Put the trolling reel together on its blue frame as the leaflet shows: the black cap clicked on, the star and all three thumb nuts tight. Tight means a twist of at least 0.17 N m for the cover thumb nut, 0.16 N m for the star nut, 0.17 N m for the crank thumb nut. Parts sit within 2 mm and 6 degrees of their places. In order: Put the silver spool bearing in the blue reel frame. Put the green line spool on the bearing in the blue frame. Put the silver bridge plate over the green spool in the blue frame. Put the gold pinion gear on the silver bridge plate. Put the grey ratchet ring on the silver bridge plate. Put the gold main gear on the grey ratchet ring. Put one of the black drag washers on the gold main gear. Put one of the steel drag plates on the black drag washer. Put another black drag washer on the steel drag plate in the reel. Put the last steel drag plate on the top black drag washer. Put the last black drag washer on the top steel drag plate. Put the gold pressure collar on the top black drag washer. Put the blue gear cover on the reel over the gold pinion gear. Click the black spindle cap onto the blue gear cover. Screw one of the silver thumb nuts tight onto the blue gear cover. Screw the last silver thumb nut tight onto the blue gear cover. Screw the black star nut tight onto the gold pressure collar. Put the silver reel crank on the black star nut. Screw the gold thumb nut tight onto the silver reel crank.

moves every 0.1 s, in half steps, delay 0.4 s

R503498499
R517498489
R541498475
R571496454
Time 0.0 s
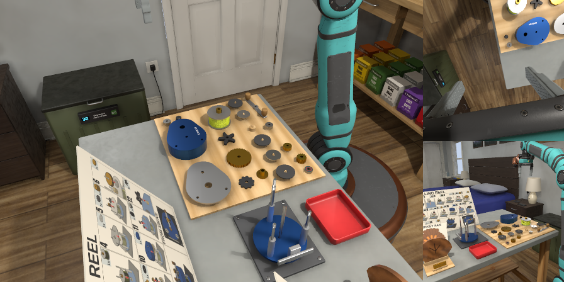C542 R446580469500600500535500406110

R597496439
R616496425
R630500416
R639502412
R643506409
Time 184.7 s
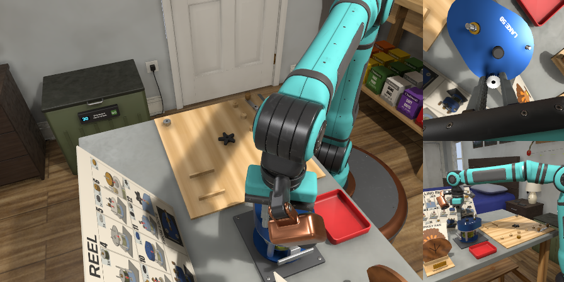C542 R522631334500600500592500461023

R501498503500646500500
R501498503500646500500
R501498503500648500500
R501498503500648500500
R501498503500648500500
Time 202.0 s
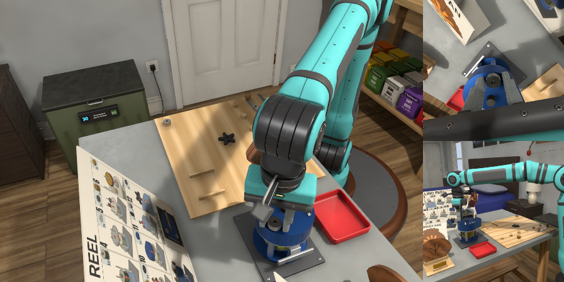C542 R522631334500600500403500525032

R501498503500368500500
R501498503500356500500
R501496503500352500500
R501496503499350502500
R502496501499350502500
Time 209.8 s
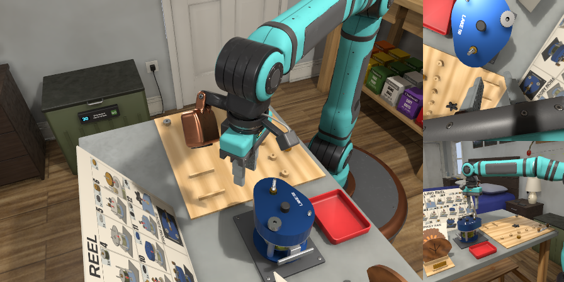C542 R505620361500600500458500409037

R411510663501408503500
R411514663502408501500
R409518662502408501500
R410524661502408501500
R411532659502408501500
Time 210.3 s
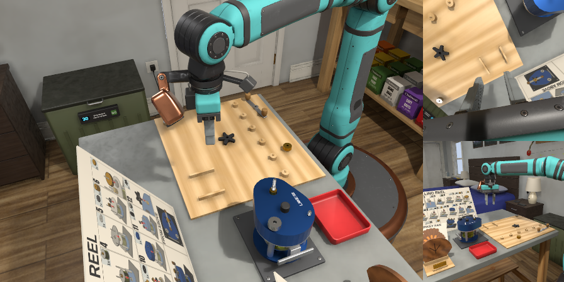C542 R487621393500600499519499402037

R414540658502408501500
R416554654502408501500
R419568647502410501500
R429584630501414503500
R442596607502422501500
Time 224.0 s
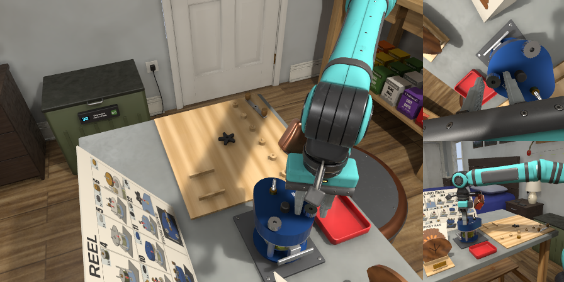C542 R539631341500600500401500517031

R501498503500396500500
R501498503500368500500
R501498503500358500500
R501496503500354500500
R502496501500354500500
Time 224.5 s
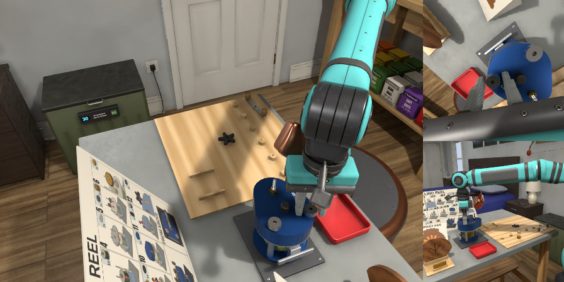C542 R539631341500600500400500491032

R502496501500352500500
R502498501499352502500
R501498503499354502500
R503498504498354499500
R501496503498354499500
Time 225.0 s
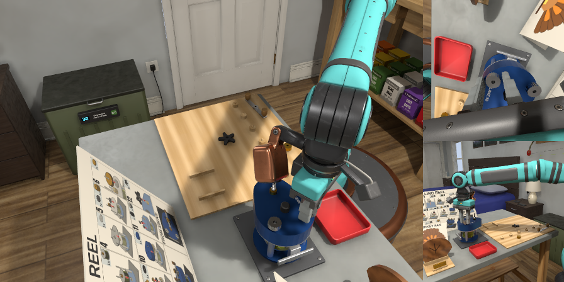C542 R539631341500600501452501412032

R501496503498352499500
R501496503500352500500
R501496503500352500500
R501498503500354500500
R501498503498354499500
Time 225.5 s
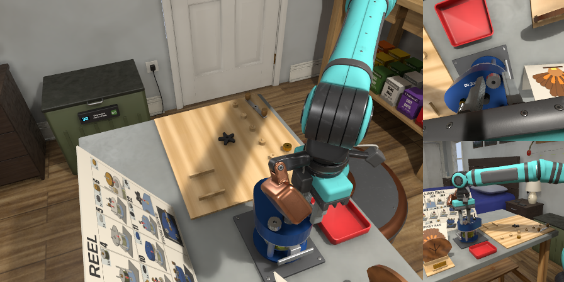C542 R539631341500600500549500413032

R501498503498354499500
R501496503498352499500
R501496503500352500500
R501498503500352500500
R501498503500352500500
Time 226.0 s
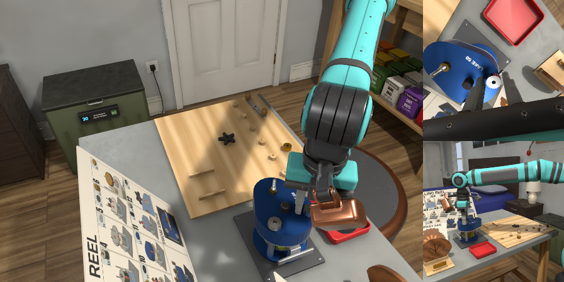C542 R539631341500600500600500494032

R502498501500352500500
R502496501500354500500
R502496501500354500500
R501496503500354500500
R501498503500352500500
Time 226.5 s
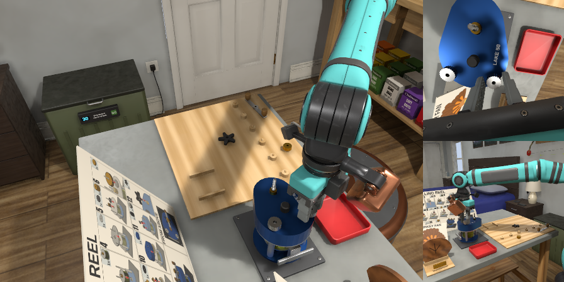C542 R539631341500600500558500582032

R501498503500352500500
R503498504500356500500
R503496504500390500500
R503496504502432501483
hold
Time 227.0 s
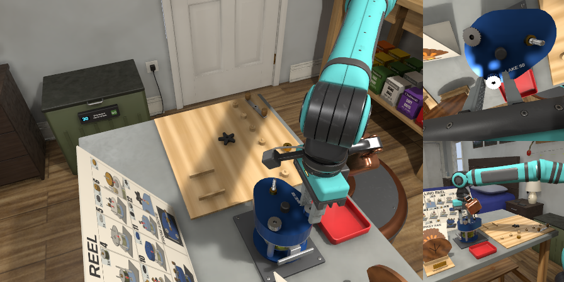C542 R539630341501600500462500593032

hold
R501498503
hold
hold
R501498503500546500500
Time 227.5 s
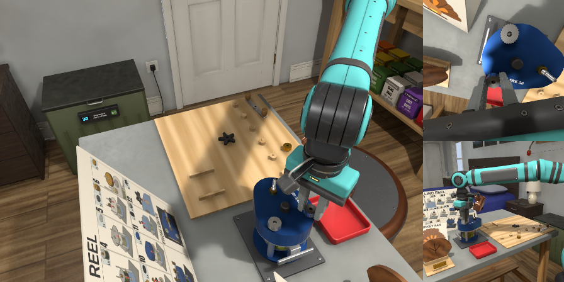C542 R540630341500600501423500563023

R501498503499590502500
R501498503499626502500
R501498503500640500500
R501498503500646500500
R501498503500648500500
R501498503500648500500
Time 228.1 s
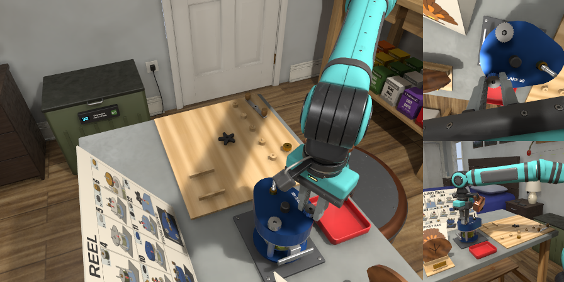C542 R540630341500600500442500582023

R501498503500646500500
R501498503500646500500
R501498503500646500500
R501498503500648500500
R501498503500648500500
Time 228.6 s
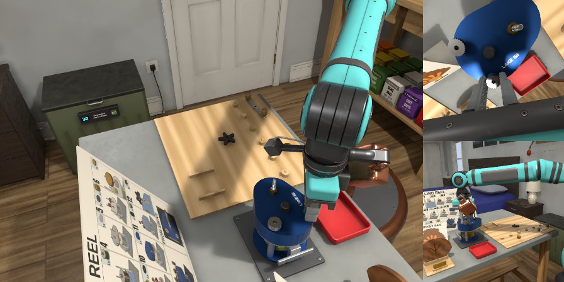C542 R540630341500600500537500593023

R501498503500648500500
R501498503500646500500
R501498503500646500500
R501498503500648500500
R501498503500648500500
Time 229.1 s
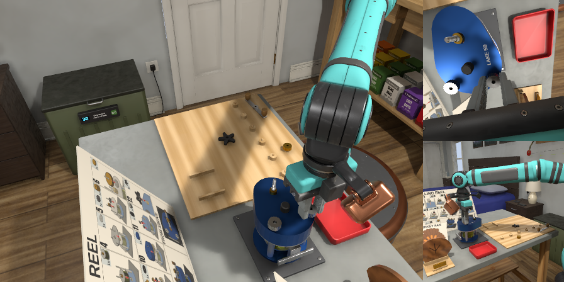C542 R540630341500600500598500519023

R501498503500648500500
R501498503500648500500
R501498503500646500500
R501498503500646500500
R501498503500646500500
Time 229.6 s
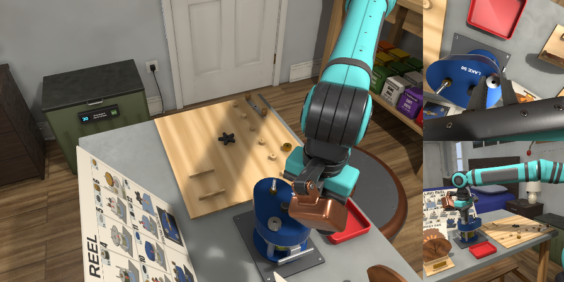C542 R539630341500600500568500427023

R501498503500648500500
R501498503500648500500
R501498503500648500500
R501498503500648500500
R501498503500648500500
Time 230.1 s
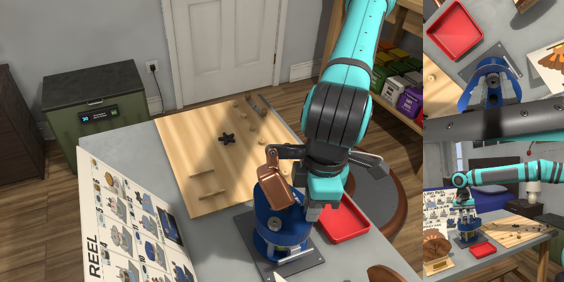C542 R539631341500600500475500403023

R501498503500646500500
R501498503500626500500
R501498503500584500500
R501498503500544500500
hold
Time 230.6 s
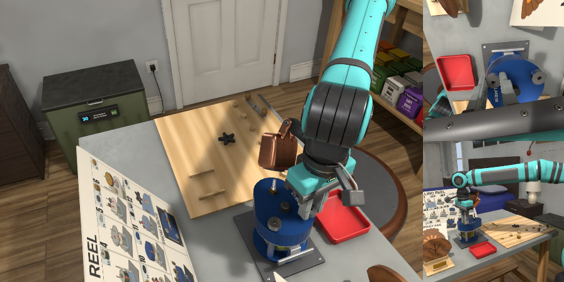C542 R539631341500600500405500470023

hold
hold
hold
R501498503500500500514
R501498503500500500509
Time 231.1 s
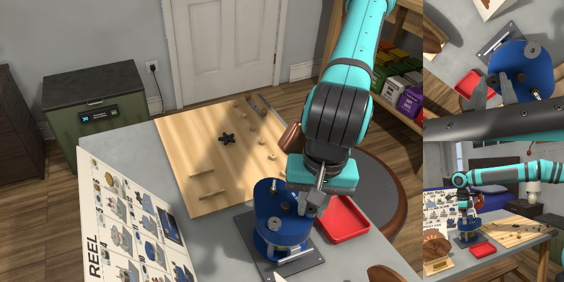C542 R540631341500600500401500516023

hold
hold
R501496503500480500500
R501496503500438500500
R501498503500396500500
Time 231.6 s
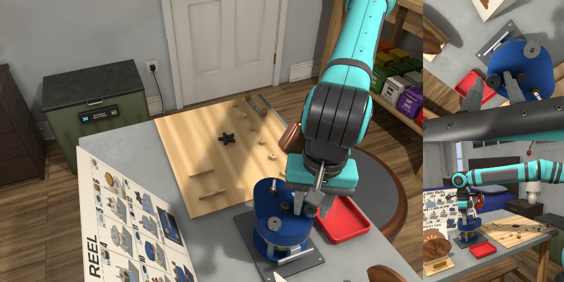C542 R539631341500600500401500516032

R501498503500370500500
R501498503500358500500
R501496503500354500500
R501496503500352500500
R502496501500352500500
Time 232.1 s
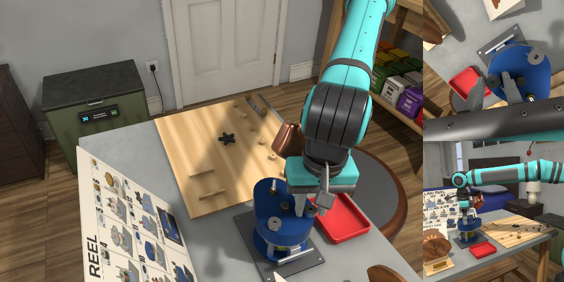C542 R539631341500600500402500482032

R502498501500354500500
R501498503498354499500
R501498503498354499500
R503498504498352499500
R503496504497352501500
